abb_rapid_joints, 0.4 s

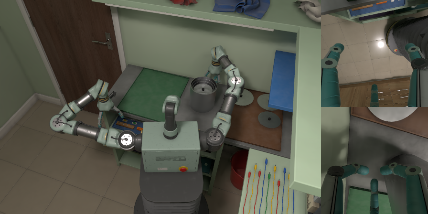R joints 103 30 -98 51 -120 118 16, 636 -307 105, 0 0 -100, -82 58 0, 27, tips 0 -22 133, 19 11 132, -19 10 132. L joints 119 80 -90 132 -118 137 -85, 295 370 142, 0 0 -100, 0 -100 0, 142, tips 0 82 147, 71 -41 147, -71 -41 147. Torso joints 236. Base. Camera -743 12 1351, 68 3 -74, 1 -100 -3
T_ROB_R: MoveAbsJ [103.0,30.4,-98.2,50.9,-119.8,117.7,15.8], vmax, fine, tool0;
T_ROB_R: g_MoveTo 27.4;
T_ROB_R: Set_thumb [0.0,-22.0,132.7];
T_ROB_R: Set_index [18.9,10.8,132.3];
T_ROB_R: Set_middle [-18.7,10.3,132.1];
T_ROB_L: MoveAbsJ [118.7,80.0,-89.5,132.4,-118.0,136.8,-85.5], vmax, fine, tool0;
T_ROB_L: g_MoveTo 142.1;
T_ROB_L: Set_thumb [0.0,82.0,146.6];
T_ROB_L: Set_index [71.1,-41.0,146.5];
T_ROB_L: Set_middle [-71.1,-41.0,146.5];
Set_torso [235.6];
Set_base [0.0,0.0,0.0];

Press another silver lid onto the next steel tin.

T_ROB_R: MoveAbsJ [101.2,33.5,-97.8,54.0,-119.8,115.3,17.1], vmax, fine, tool0;
T_ROB_R: g_MoveTo 27.7;
T_ROB_R: Set_thumb [0.0,-21.9,132.7];
T_ROB_R: Set_index [19.0,10.3,131.9];
T_ROB_R: Set_middle [-18.8,10.5,132.1];
T_ROB_L: MoveAbsJ [118.6,80.0,-89.4,132.5,-117.9,136.8,-85.2], vmax, fine, tool0;
Set_base [-0.1,0.0,0.0];
